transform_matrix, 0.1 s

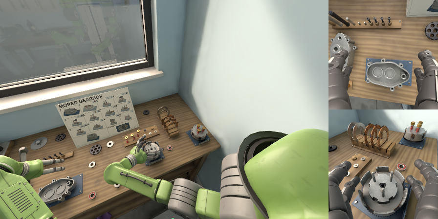R 466 -115 94, 43 -80 -41, -88 -48 0, 119, tips 18 -68 147, 18 67 146, -18 57 149, -18 -58 149. L 512 394 165, 40 14 -91, 3 -99 -15, 126, tips 18 74 147, 18 -74 147, -18 -74 147, -18 74 147. Base. Camera 106 -31 770, 64 -28 -72, -41 -91 0
right matrix: 0.196 -0.879 0.434 0.466 -0.358 -0.477 -0.803 -0.115 0.913 0.002 -0.408 0.094; gripper: 0.119; thumb: 0.018 -0.068 0.147; index: 0.018 0.067 0.146; middle: -0.018 0.057 0.149; ring: -0.018 -0.058 0.149
left matrix: 0.918 0.026 0.397 0.512 -0.034 -0.989 0.144 0.394 0.396 -0.146 -0.907 0.165; gripper: 0.126; thumb: 0.018 0.074 0.147; index: 0.018 -0.074 0.147; middle: -0.018 -0.074 0.147; ring: -0.018 0.074 0.147
base: 0.000 0.000 0.000

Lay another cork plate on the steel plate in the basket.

right matrix: 0.108 -0.959 0.263 0.477 -0.559 -0.277 -0.781 -0.136 0.822 -0.063 -0.566 0.111; gripper: 0.116; thumb: 0.018 -0.067 0.147; index: 0.018 0.065 0.146; middle: -0.018 0.064 0.147; ring: -0.018 -0.064 0.147
left matrix: 0.917 0.026 0.397 0.512 -0.034 -0.989 0.145 0.394 0.397 -0.146 -0.906 0.165
